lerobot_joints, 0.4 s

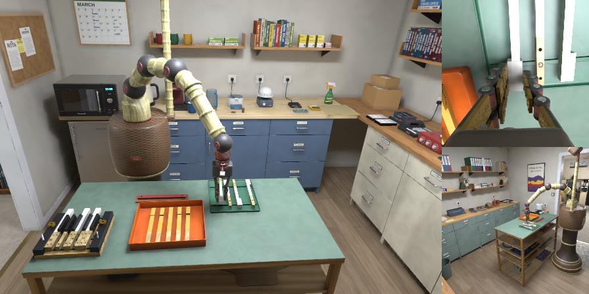R joints -40 49 27 58 0 45 -137, 588 464 65, 0 -1 -100, 6 100 -1, 21. Torso joints 403. Base. Camera 1715 334 853, -90 10 -42, 10 100 2
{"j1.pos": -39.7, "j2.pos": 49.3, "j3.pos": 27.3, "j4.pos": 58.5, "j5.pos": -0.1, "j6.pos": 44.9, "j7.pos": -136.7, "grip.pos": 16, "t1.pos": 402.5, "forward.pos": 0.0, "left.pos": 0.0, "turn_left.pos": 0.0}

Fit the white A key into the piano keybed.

{"j1.pos": -32.4, "j2.pos": 39.3, "j3.pos": 31.6, "j4.pos": 68.4, "j5.pos": 0.5, "j6.pos": 40.6, "j7.pos": -117.4, "grip.pos": 9, "t1.pos": 402.6, "forward.pos": 0.0, "left.pos": 0.0, "turn_left.pos": 0.0}
